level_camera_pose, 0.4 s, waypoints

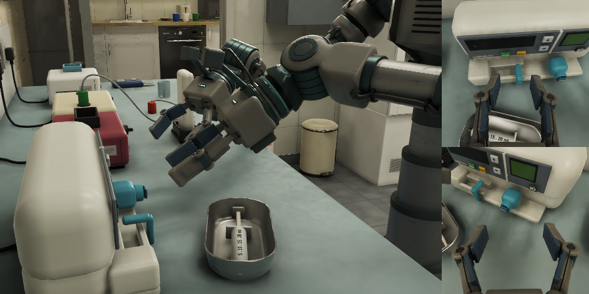R -85 238 742, -56 54 -63, -75 0 66, 80. L -54 218 554, -80 58 -15, -18 0 98, 45. Base. Camera 1225, 0 33 95, 100 0 0
R479560436444554437425500566080 L486554389420558485482500598045 B500500500

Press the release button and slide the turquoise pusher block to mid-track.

R479560436445554437425500566080 L489553388421559486483500598080
